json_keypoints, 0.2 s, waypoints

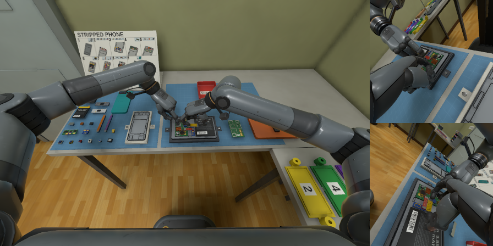R 504 -40 852, 0 1 -100, 19 98 1, 21, tips 17 20 108, 26 71 109, 6 45 64, -13 42 56. L 556 82 840, 2 3 -100, 38 92 3, 0, tips 35 -77 95, 30 -110 120, 6 -40 65, -13 -38 59. Base. Head 0 52. Camera 124 -1 1338, 62 0 -78, -1 -100 0
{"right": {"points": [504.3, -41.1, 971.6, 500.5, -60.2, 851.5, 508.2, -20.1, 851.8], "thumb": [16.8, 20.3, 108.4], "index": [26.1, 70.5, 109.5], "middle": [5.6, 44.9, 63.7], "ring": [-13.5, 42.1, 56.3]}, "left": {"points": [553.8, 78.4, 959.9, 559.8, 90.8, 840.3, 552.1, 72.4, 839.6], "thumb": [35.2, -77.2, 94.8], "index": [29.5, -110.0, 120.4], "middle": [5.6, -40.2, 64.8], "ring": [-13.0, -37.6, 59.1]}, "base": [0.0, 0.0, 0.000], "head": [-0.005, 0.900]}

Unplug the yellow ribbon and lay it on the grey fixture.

{"right": {"points": [543.1, -74.3, 971.5, 538.9, -85.8, 851.4, 545.3, -60.9, 851.6], "thumb": [19.0, 35.9, 103.3], "index": [25.2, 55.6, 102.2], "middle": [5.6, 44.9, 63.6], "ring": [-13.4, 42.1, 56.2]}, "left": {"points": [553.6, 78.0, 952.1, 561.1, 94.0, 833.0, 553.4, 75.6, 831.7], "thumb": [35.7, -77.2, 94.8], "index": [28.5, -99.5, 123.8], "middle": [5.6, -39.9, 65.4], "ring": [-12.8, -37.5, 59.6]}, "head": [-0.006, 0.897]}
